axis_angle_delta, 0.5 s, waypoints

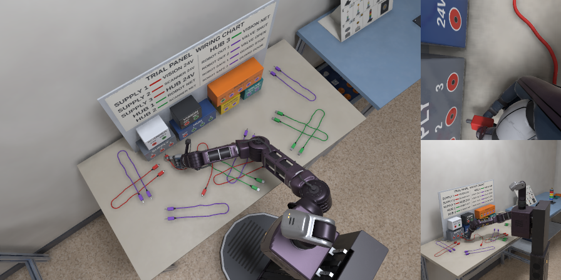R 650 -2 41, 82 49 -31, -14 -36 -92, 3, tips 13 28 104, 14 50 106, 5 38 53, -8 36 47, -18 35 43. Base. Camera 216 213 1322, 25 -29 -92, -78 -63 -1

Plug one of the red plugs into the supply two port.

position: 1.6 -0.4 0.0; rotation: 0.04 0.12 0.99 0.7; gripper: 0.0; thumb: 0.1 1.0 -0.3; index: 0.1 -1.0 -0.3; middle: 0.0 0.0 0.1; ring: 0.0 0.0 0.0; little: 0.0 0.0 0.0
base: 0.0 0.0 0.0
